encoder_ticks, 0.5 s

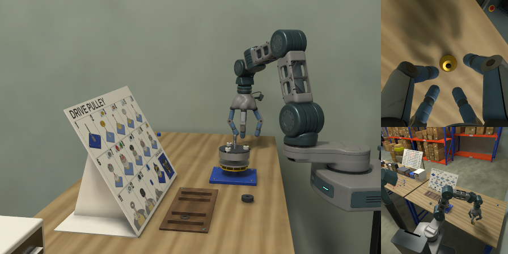R joints 10 62 13 105 0 62 -146, 337 -373 76, 0 0 -100, 26 96 0, 42, tips 0 -27 158, 57 0 161, 0 34 162, -26 0 161. Torso joints 540. Base. Camera 776 1394 473, -12 -97 -21, -99 12 1
2161,2753,2194,3243,2045,2756,384,42,0,-27,158,57,0,161,0,34,162,-26,0,161,540,0,0,2048

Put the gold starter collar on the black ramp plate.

2159,2756,2211,3260,2045,2722,383,34,0,-26,158,48,0,159,0,27,158,-16,0,158,540,0,0,2048
